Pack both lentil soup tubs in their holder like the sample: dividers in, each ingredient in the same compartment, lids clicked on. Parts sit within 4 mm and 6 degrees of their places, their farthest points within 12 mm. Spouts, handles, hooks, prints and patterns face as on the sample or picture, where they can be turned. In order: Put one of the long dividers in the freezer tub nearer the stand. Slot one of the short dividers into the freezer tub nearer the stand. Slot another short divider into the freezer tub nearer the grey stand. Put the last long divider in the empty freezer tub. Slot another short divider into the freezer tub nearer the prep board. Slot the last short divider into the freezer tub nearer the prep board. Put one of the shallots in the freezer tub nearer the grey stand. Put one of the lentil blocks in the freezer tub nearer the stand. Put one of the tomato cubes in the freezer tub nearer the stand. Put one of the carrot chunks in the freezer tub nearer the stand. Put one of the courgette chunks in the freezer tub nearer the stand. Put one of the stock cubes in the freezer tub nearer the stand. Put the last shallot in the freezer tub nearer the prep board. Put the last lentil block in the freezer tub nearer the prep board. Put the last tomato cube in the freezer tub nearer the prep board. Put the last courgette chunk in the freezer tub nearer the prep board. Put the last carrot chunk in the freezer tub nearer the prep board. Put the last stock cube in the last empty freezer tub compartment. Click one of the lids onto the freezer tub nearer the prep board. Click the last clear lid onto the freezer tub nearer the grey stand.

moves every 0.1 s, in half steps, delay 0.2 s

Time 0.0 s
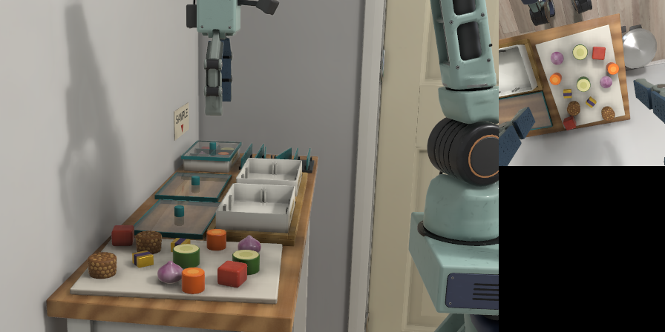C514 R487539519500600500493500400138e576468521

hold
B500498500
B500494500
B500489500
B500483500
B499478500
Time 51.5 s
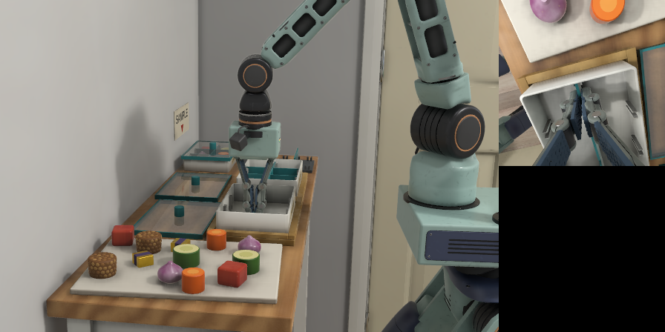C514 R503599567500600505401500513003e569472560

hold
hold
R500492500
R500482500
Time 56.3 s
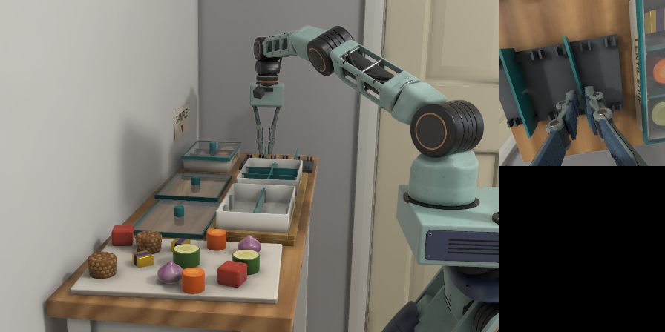C514 R512599720500600500400500504013e547524640

R500500500
R500500500500500500487
hold
hold
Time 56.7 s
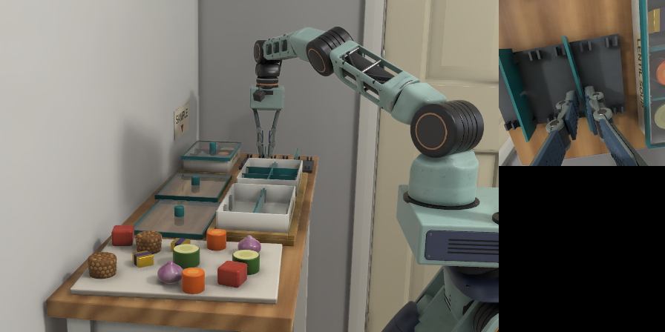C514 R512600720500600500400500504011e547525640

hold
hold
hold
hold
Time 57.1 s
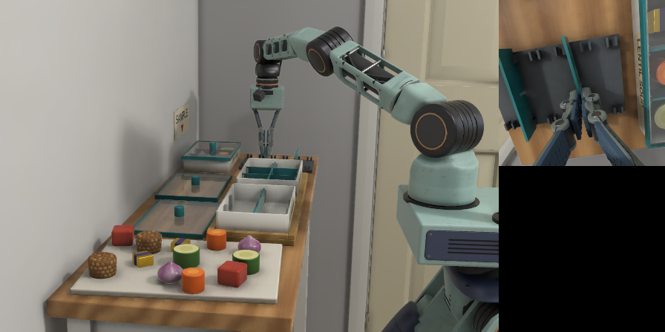C514 R512600720500600499400500504002e547525640

hold
R500490500
R500476500
R500456500
R501440494500498500500
R498430474500490500500
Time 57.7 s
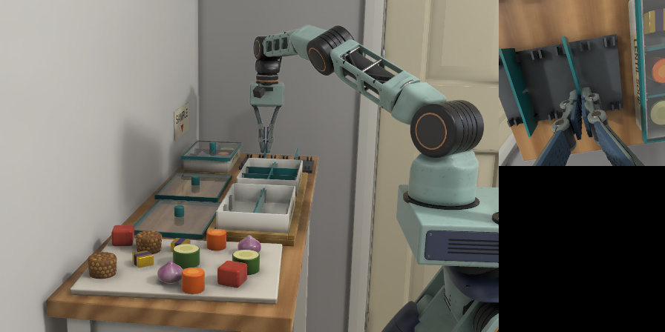C514 R512597720500600500400500504002e548524640

R495430448500482500500
R492454420502474499500
R493484402502468499500e483404402
R492498395502464499500e494416404
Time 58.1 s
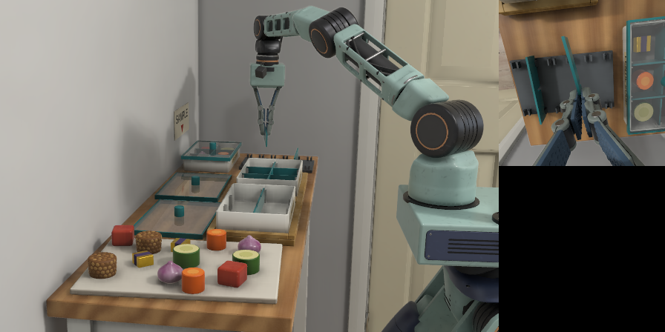C514 R512582713499600500400499495002e548514634

R494502394500464500500e507428414
R494502394499466498500e516438422
R492502395499466498500
R492502395499464498500
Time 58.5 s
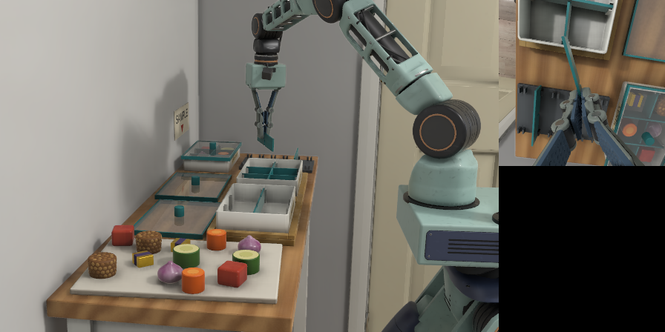C514 R510582689499600502405499468002e547494613

R491502393500464500500
R492500395500466500500
R492500395500464500500
R492502395500464500500
